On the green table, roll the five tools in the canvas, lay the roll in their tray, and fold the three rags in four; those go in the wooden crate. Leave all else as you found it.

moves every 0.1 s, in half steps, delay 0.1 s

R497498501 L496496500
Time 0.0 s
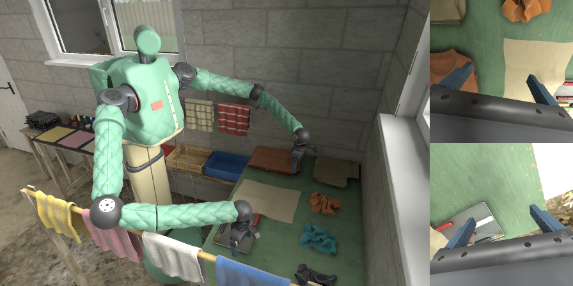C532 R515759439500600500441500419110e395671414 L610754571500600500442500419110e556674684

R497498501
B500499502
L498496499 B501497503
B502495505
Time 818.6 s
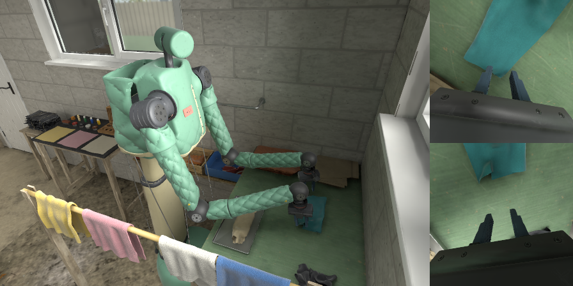C532 R594776481514599495592485463035e464752491 L621777543511599495401511507036e509752608

R501526548503500508500 L498524530505524504500
R502526546504500506500 L499526528503520503500
R500530541502500505500 L497528527503520503500
R499532539502500505500 L496528524503520503500
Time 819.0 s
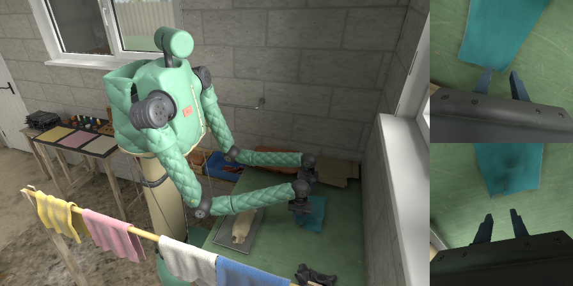C532 R595781491508600497592491463035e466751495 L622782549507600497403508522036e510752613

R497536533502500505500 L497530523503520503500
R497534527502500505500 L497528518503518503500
R496522514 L495518511
hold
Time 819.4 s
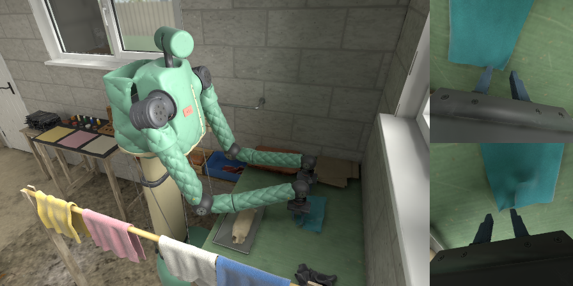C532 R595789498504600498593495463035e467751499 L621789554504600498407505536036e512752620

hold
hold
L498496499
hold
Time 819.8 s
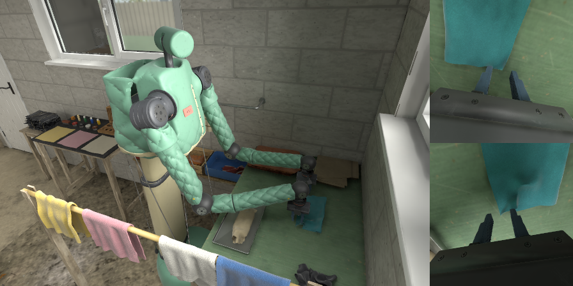C532 R595790498504600498593496463035e467751499 L621790554504600499407504537036e511752620

L498496499
R496496498 L497496497
hold
hold
hold
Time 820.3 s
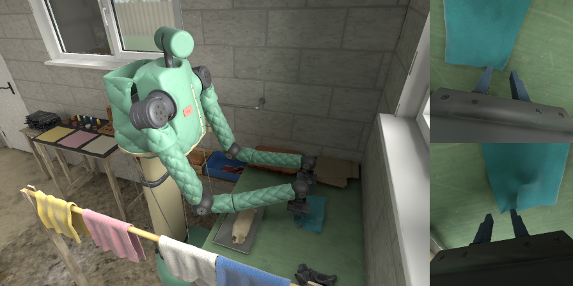C532 R595790498504600498593496463035e467751499 L621790554504600499407504537036e512752620

R496506498 L496504500
R496516498 L496514500
R499520497 L496518498
R499518497 L498518499
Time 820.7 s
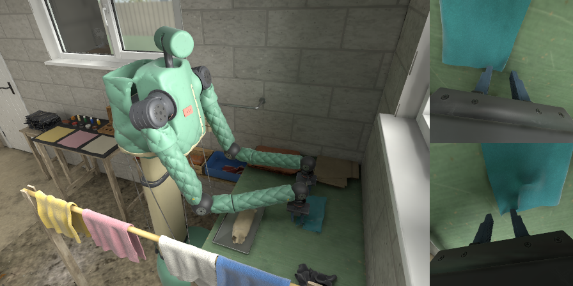C532 R595792498504600498593496463035e467752499 L621792554504600499407504537036e511752620

R499518497 L496518498
R496518498 L496518498
R496518498e508498506 L496516498
R496516498 L498516499
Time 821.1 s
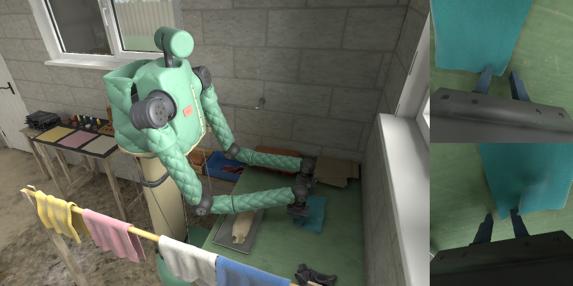C532 R595797498504600498593496463035e466752499 L621797554504600499407504537036e510752620

R498510499 L496510498
Le506498487
hold
hold
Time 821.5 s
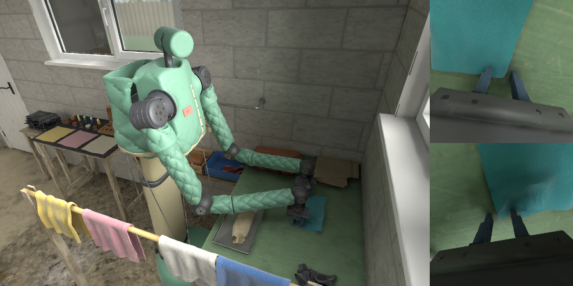C532 R595798498504600498593496463035e466752500 L621798554504600498407505537036e510752620

R498500499501500498497 L499498502500502500497
L499498502500502500497
R498500499500500500497 L498500499500500500497
L498498499500500500497
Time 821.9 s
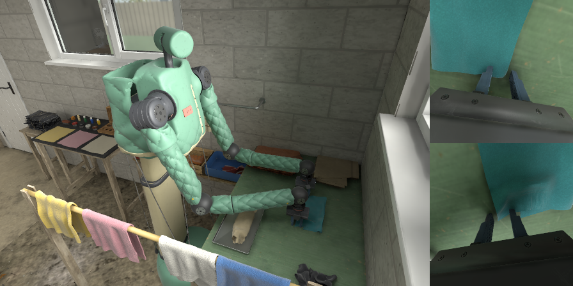C532 R595798498504600499593496463030e466752500 L621798554504600498407505537033e510753620

R499500497500500500497 L498498499500500500497
L497500501502500501497
R498500499500500500497 L497500501502500501497
L497498501500500500497
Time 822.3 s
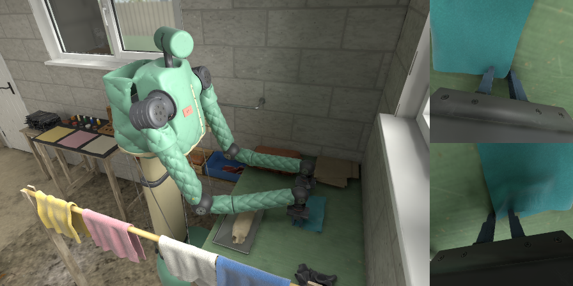C532 R595798498504600498593496463024e466752500 L621798554504600498407505537027e510752620

R496500498500500500497 L496500500500500500497
L496500500500500500497
R496500498500500500497 L498500499502500501497
L498500499502500501497
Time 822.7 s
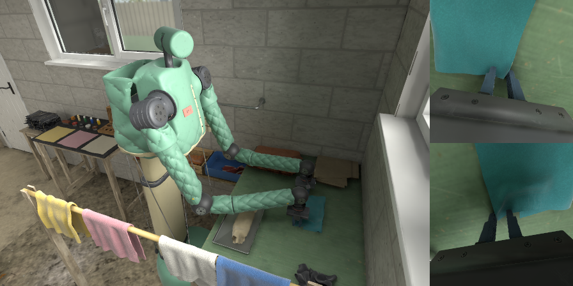C532 R595798498504600498593496463019e466752499 L621798554505600498407505537021e510753620

R496500500500500500497 L497500501502500501497
L496500500499500502497
R498500499500500500497 L496500500499500502497
R498500499 L497500501500500500497
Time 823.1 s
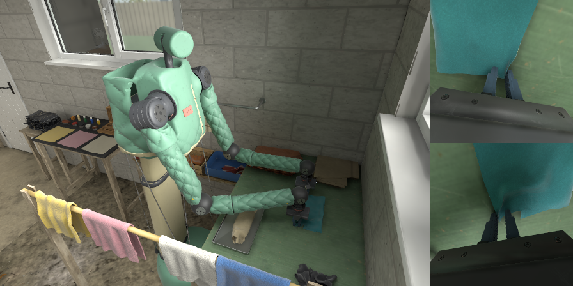C532 R595798498504600498593495463013e466752499 L621798554504600498407505537016e510752620

R496500498500500500497 L497500501502500501497
L497500501502500501497
R498500499500500500497 L498500499500500500497
L496500500500500500497
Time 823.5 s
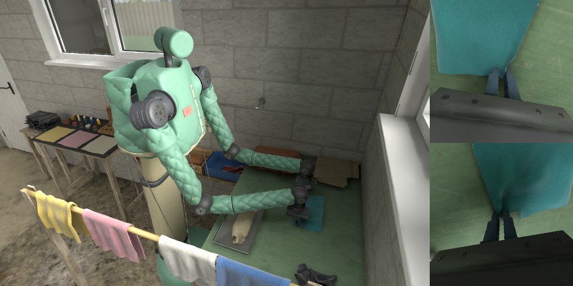C532 R595798498504600498593495463005e466752499 L621798554504600498407505537011e510752620

R497500501500500500497
L497500501502500501497
hold
L498500499500500500497
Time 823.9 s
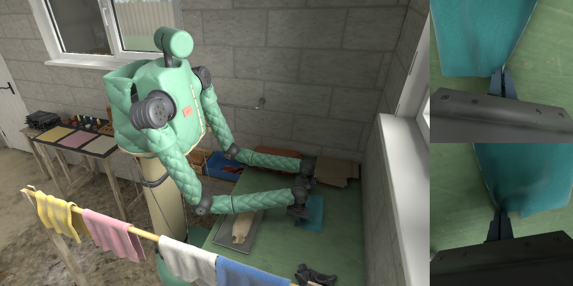C532 R595798498504600498593495462002e466752500 L621798554504600498407504537004e510752620

hold
R496500498500500500506
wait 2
L497500501500500500506
hold
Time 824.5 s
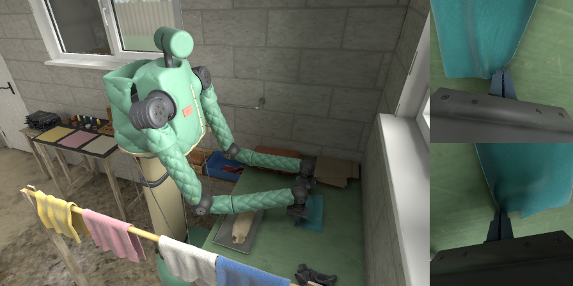C532 R595798498504600498593495463002e466752499 L621798554504600498407505537002e510752620

hold
R501488498 L500488500
R502478496499500497500 L503478499499500497500
R504470495498500495500 L506470496500500496500
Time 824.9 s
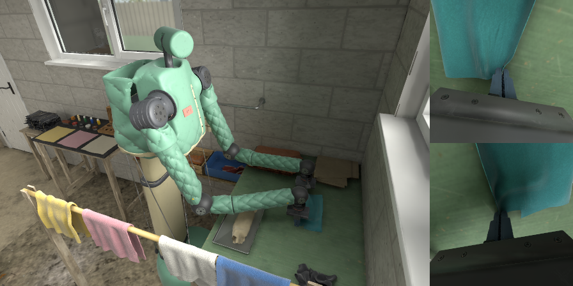C532 R595797498504600498593495462002e466752499 L621797554504600498407505537002e510753620

R504470495 L506468496500500496500
R509468495500500496500 L509466495500500496500
R511468494500500496500 L511468496498500495500
R512470492498500495500 L511470494
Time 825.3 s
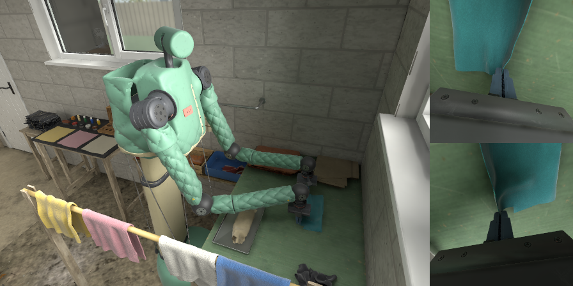C532 R597791497508600497592491463002e467751498 L623790553508600497408509537002e512752621

R514470493 L511470494497500497500
R515470491499500497500 L514470493e519492482
R517468490499500497500 L516468494499500497500
R520468489499500497500 L519466491
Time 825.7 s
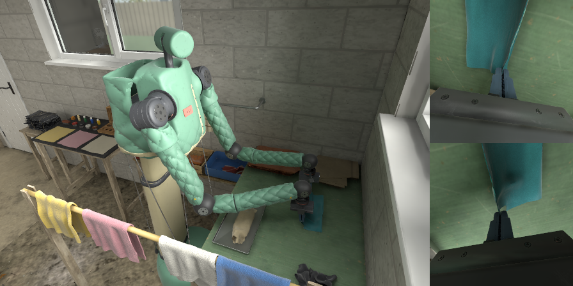C532 R601785495510599496592489463002e470750497 L627785552510599495408511537002e514751619

R523466488499500497500 L521466492500500496500
R527468488499500497500 L524468491
R528468486499500497500 L526468490
R528472486499500497500e540482498 L527470488499500497500
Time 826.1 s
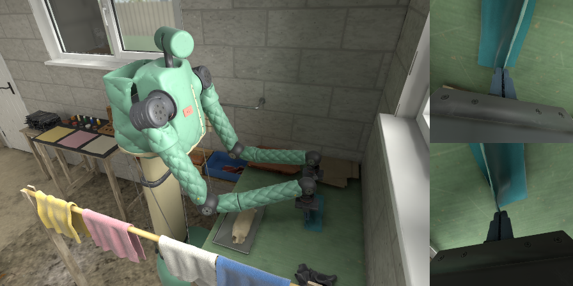C532 R607779493511599495592487463002e476748495 L632778550512599495408513537002e519749617

R530474485500500496500 L525476487
R529478488 L524478489
R527480488 L526478490
R528480486 L527482488
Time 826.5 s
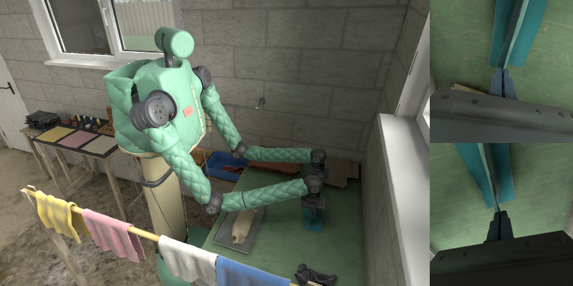C532 R613775490513599495592486463002e480746495 L637775548512599495408513537002e523747615

R530482487 L530482487
R530484485 L528484486
R530486487 L530484487
R530490485 L528488486e532478472
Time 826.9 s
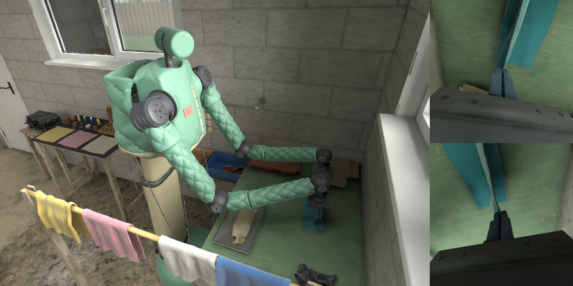C532 R619772487513599495592486463002e486742493 L644772545512599495408513537002e529744612

R530490487 L527492488
R529494484500500500500 L527494488
R528496486 L527496488
R528500486501500503500 L528496486500498500500
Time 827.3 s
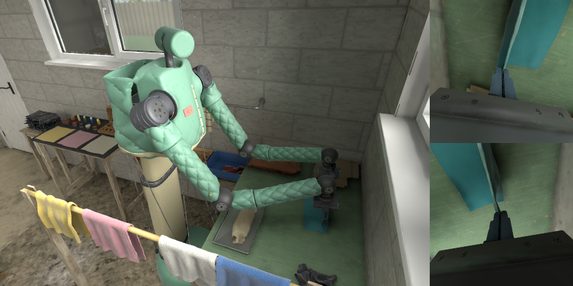C532 R626771485513599495592486463002e493738492 L650771543512599495408513537002e534741608

R530500487 L528500486502498501500
R530502487 L530502487501500503500
R530502487502500501500 L527502488
R528504486501500503500 L527504488
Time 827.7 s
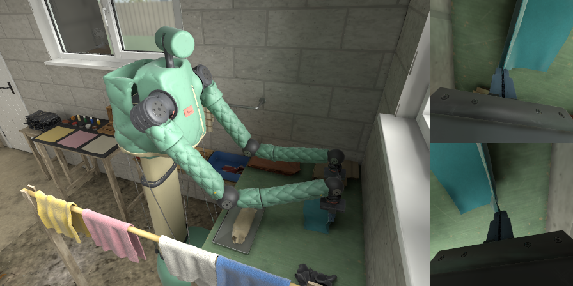C532 R634773482511599496592488463002e501732490 L657772540511599495408512537002e541735604

R525504487 L524506489502500501500
R516502494 L517502492
R503498497
hold
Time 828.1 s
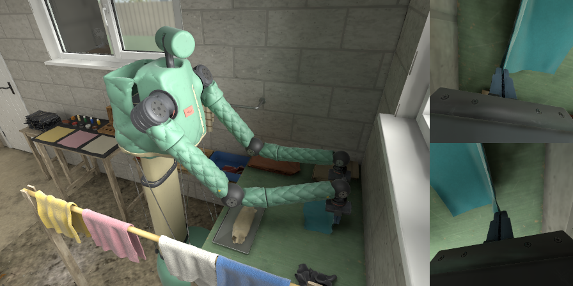C532 R638774480510599496592489463002e505728489 L661774538510599496408511537002e544733602

hold
hold
hold
R490496502 L489494504
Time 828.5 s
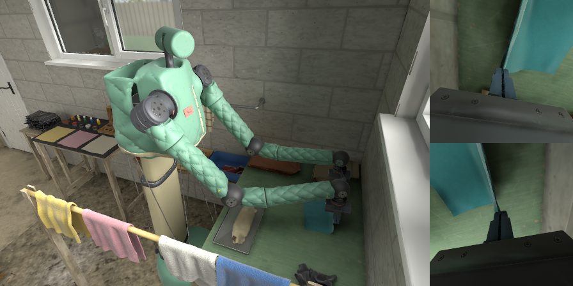C532 R637774480510599496592489463002e505728489 L661774538510599496408511537002e544733602

R481492505499500497500 L480492511499500497500
R475492509498500495500 L472492514498500495500
R475490509498500495500 L473490512498500495500
R475494509498500495500 L474492510498500495500
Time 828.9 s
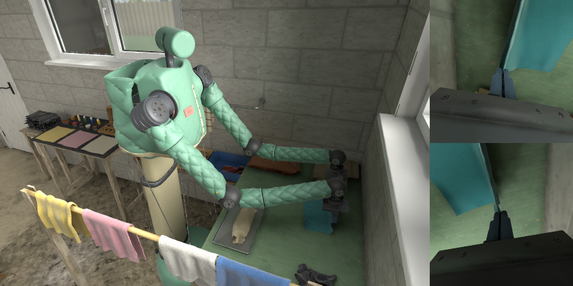C532 R633773482513599495592486463002e500733490 L657773541513599495408514537002e540737606

R478494506e490508509 L478494510498500495500
R475498507500500496500 L476498509
R477498508498500495500 L476498509500500496500e485510500
R475500507496500494500 L476498509498500495500
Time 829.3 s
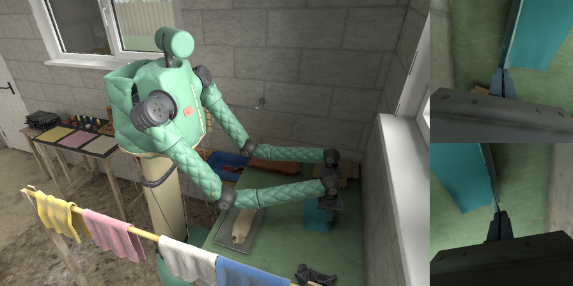C532 R629772483516599494591483463002e496736491 L653772543515599494408516537002e536739608

R475498507496500494500 L475498509497500492500
R475500507499500493500 L476498509497500492500
R473504508499500493500 L474502510499500493500
R475504507497500492500 L476504509499500493500
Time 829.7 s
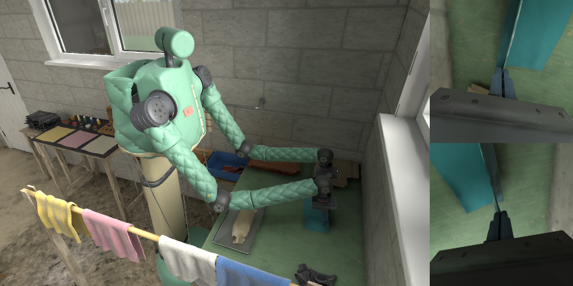C532 R625773485520598492591478463002e489740492 L648773545520598492409522536002e530743611

R475506507497500492500 L475508509497500492500
R477506508497500492500 L477508508497500492500
R475508507497500492500 L477508508497500492500
R478508506497500492500 L479506508499500493500
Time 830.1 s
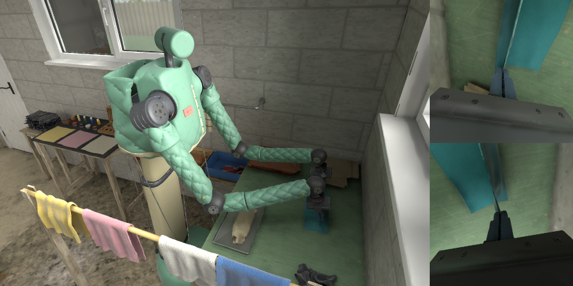C532 R620775487525596490589473464002e482744493 L644775547525596490411527536002e523747615

R478510506499500493500 L477508508497500492500
R480508507497500492500 L481508505497500492500
R481508505495500491500 L481508505497500492500
R481510505495500491500 L482506505498500490500
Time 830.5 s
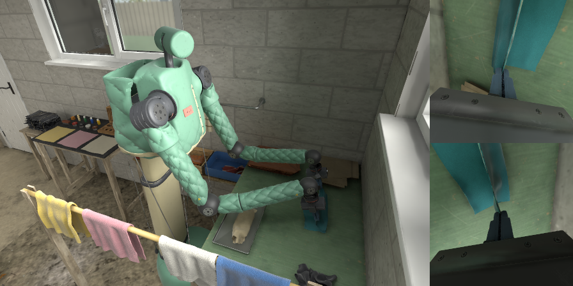C532 R616777489530594488588467465002e476747493 L640777548530595488412532535002e517750619

R482510505498500490500 L482510505496500489500
R482510505498500490500 L482510505496500489500
R483510504498500490500 L484510506498500490500
R485512504497500492500 L484512506497500492500
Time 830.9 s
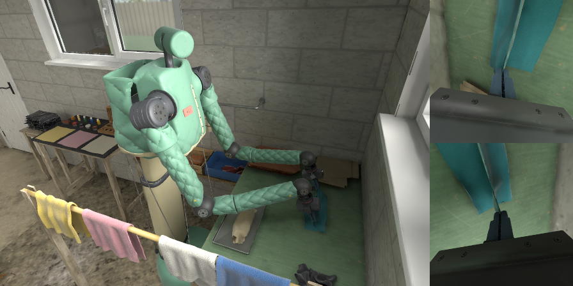C532 R613780490537592485585461465002e469750494 L636779549537592485415539534002e511752623

R485514504495500491500 L485512504497500492500e478508501
R486512503496500489500 L485514504496500489500
R484514502496500489500 L485514504496500489500
R483516504496500489500e479506508 L485514504496500489500
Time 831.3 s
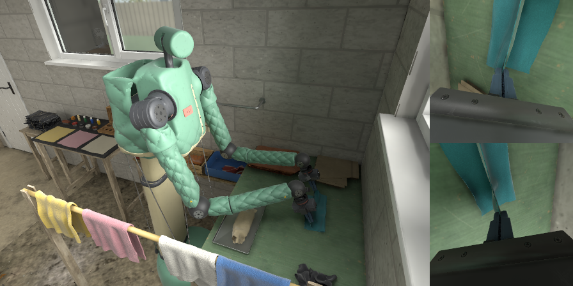C532 R611783491542589483582454467002e463753494 L634783550542589483417546533002e505754625

R485516504496500489500e481506509 L485516504496500489500
R485518504496500489500 L488516503496500489500
R488518503496500489500 L487520505496500489500
R488518502496500489500 L490516502497500488500
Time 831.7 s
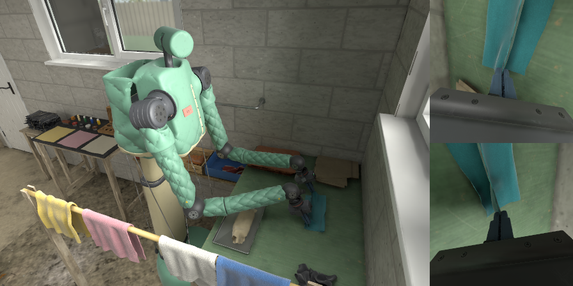C532 R608788492549585480578447468002e455755496 L631787552549585480421553531002e497756629

R490518502496500489500 L488518502497500488500
R491518501498500490500 L490518502498500490500
R491518501497500492500 L492518503497500492500
R491520501497500492500 L493518501497500492500
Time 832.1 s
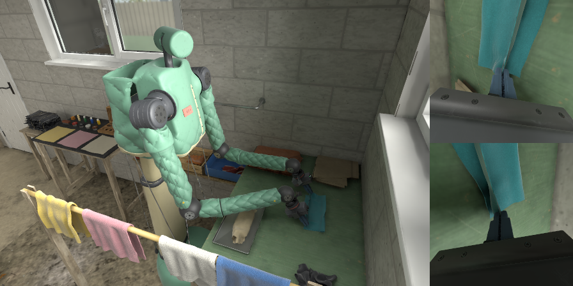C532 R606791493554581478575442469002e451756496 L630791552554581478425558530002e493757630

R494518499497500492500 L493516501
R496510498 L496508500500500496500
hold
hold
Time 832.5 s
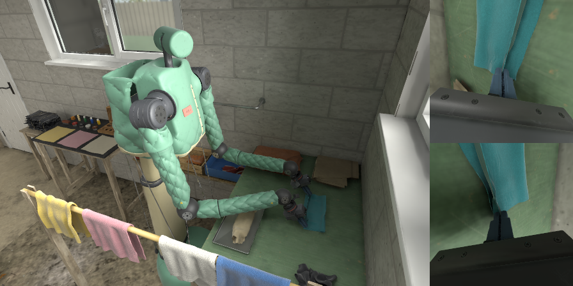C532 R606795493557579477573438471002e448757496 L629794552557579477427562530002e490757632

hold
R498496499500500500516 L498498499500498500516
hold
L498496499
hold
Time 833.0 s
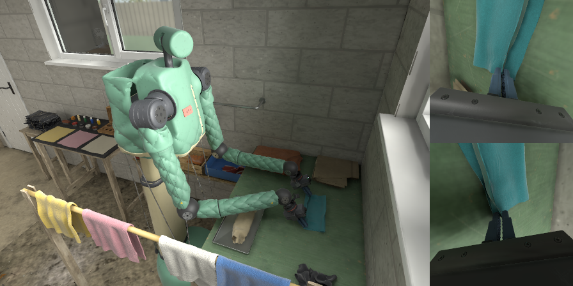C532 R606795493557579477573438471018e448757496 L629795552557579477427562529018e490757631

hold
R496494500 L494494499
R491492501 L490492502
R488488503 L488488503
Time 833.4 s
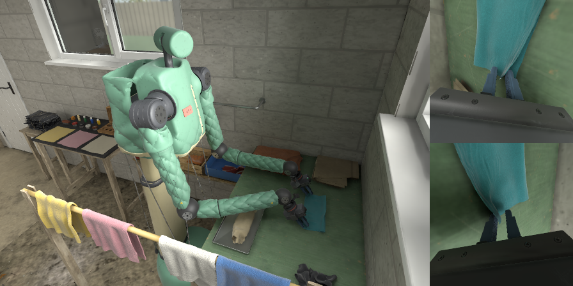C532 R605794493557579477573438471018e448757496 L628794553557579477427562529018e489757632

R485486504501500503500 L485484504499500502500
R482482505 L482480505
R483480504 L482478505502500501500
R485478504 L488478503e502500496
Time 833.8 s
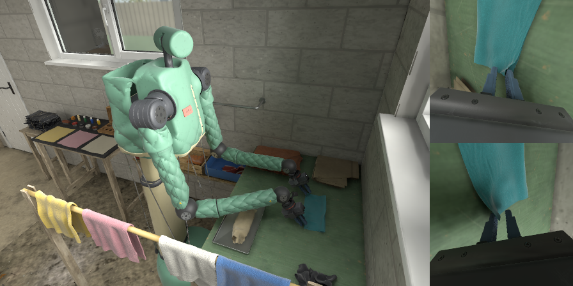C532 R603792494556580477574439470018e446757496 L626791554556579477426561529018e488757633

R488474502502500501500 L490476502501500503500e506500492
R488472497504500506500 L490472498499496508500
R487468490504500511500 L490466493498490514500
R483462479505500513500 L489462484499486517500
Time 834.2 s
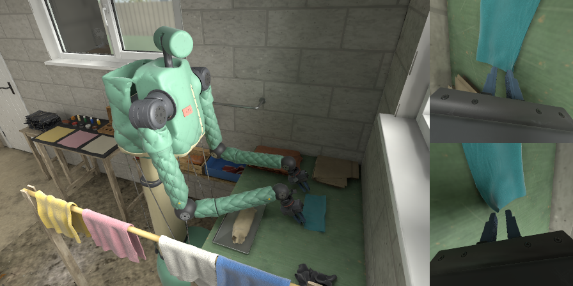C532 R600786494553582479576443469018e446757496 L624786554553582479422557526018e488758631

R480460472505500513500e518496488 L487458479498486519500
R477458466505500513500 L485458478498486519500
R478460465505500513500 L485458478499486517500
R482464462505500513500 L487464475498480519500
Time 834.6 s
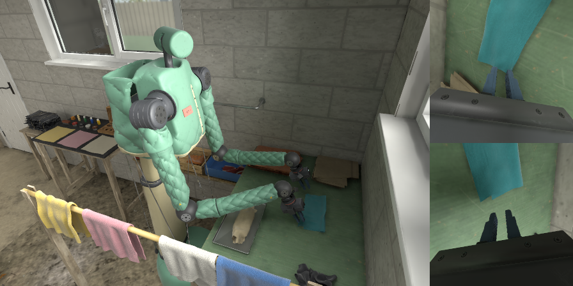C532 R597779488546587482581450467018e447757494 L622779550544588482414547519018e490758624

R486470461505500513500 L490470474498474521500
R491472455504500515500 L495472467496472520500e525490417
R495474450504500515500 L498474464498472521500e528488414
R501476448505500513500 L502476460498472521500e535482415
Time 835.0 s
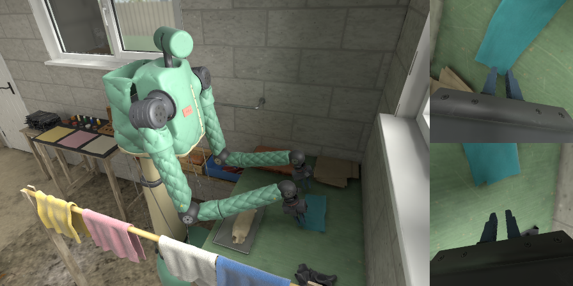C532 R594773480537592485585460466018e451755488 L620773544534593487406535501018e494757611

R502476444505500513500 L506476457498472519500e538480416
R506478441505500513500 L507478453498472519500
R507482442505500513500 L507480453498474519500
R506488461 L505488469499482513500
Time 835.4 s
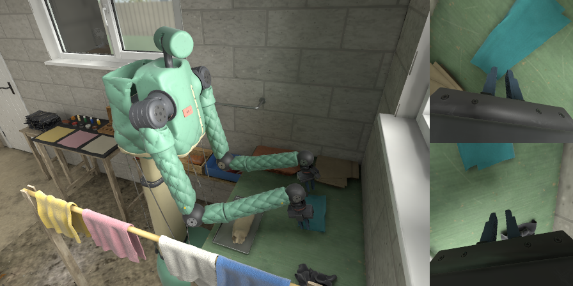C532 R595769468528595489588470464018e458753482 L622769535522597492404521482018e499753594

R499492487501500503500 L498494488
R497496503
hold
hold
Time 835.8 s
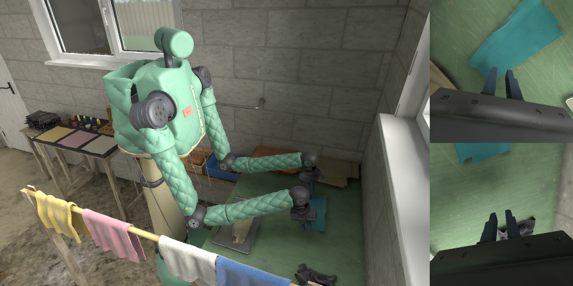C532 R596768464526596490589472464018e460751479 L622768532519598493404517476018e502751588

hold
R502498501 L501500503
R501498503 L500500504
hold
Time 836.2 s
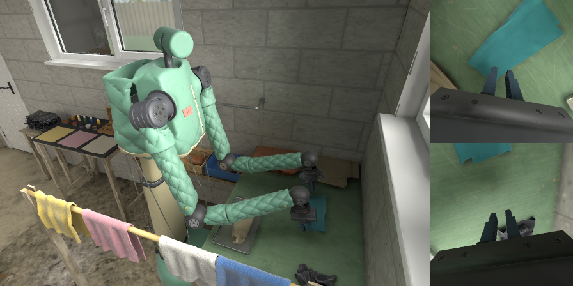C532 R596768464526596490589472464018e461751479 L622768532519598493404517476018e502751588

hold
hold
R489496476500500500522 L496502483499488502532
R481496448e499494478 L496506468500478504500e518486473
R476494433 L495510456499472506500e527486479
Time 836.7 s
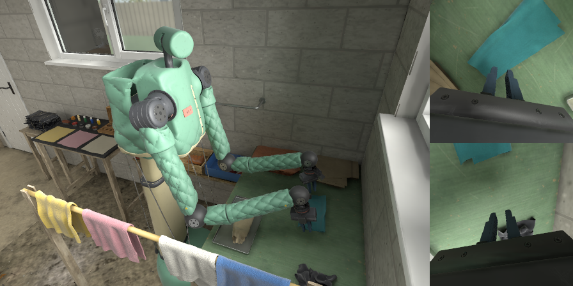C532 R595768461526596490589472464031e459751476 L622769530519598493406516471018e502751585

R477494438501500503500 L494510458499472506500e525486478
R476494440 L493512460499470506500e524486475
R477494447 L492508462499470506500e527484479
R479494447 L492512464499470506500e524484475
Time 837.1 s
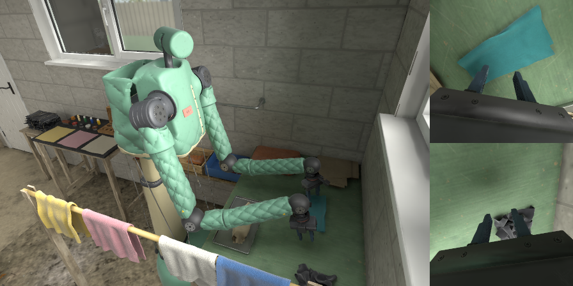C532 R591768448525596490589474464040e456750470 L621772522515599497413512452050e505749582

R482494455 L493512465499472506500e524484475
R483494458 L493512466499472506500e528484481
R484496461 L493514466499472506500e525484478
R487496464 L493514466500476504500e524484480
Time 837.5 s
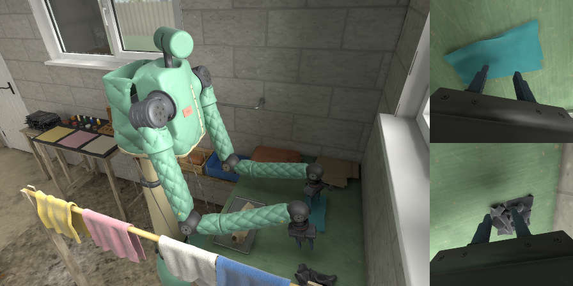C532 R587767438525596490589474464040e454749466 L620775514511599500424508435050e508746578

R486498466499500502500 L493514466500478504500e525486487
R486496466 L492514468501480503500e523486486
R487496468 L491518470499480502500e523486486
R488496471 L490518467499480502500e526486490
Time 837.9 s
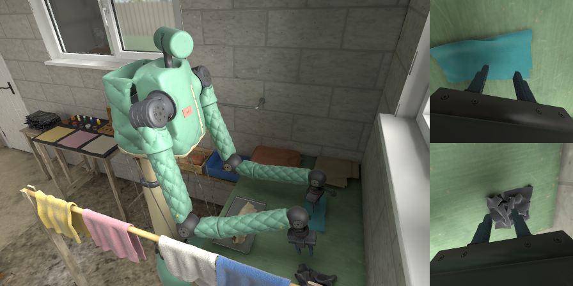C532 R584767431524597490590474464040e452749462 L619779506508600502435507424050e511745576

R488496473502500501500 L491518470501480503500e523484482
R490496474 L491518470501480503500e517482470
R491496475 L491518470501480503500e519482476
R492496479 L491520470501480503500e528482486
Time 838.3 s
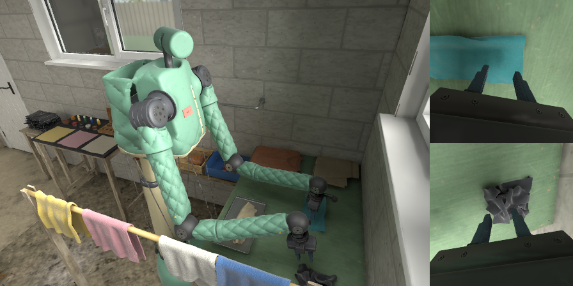C532 R583767425523597491590475464040e451748459 L617783501506600504445506417050e512743573

R492496483499500502500 L492522473501480503500e526484485
R493496486 L491522475499480502500e524482484
R495496487 L490520474499482502500e527482488
L493510486499488502500e525484493
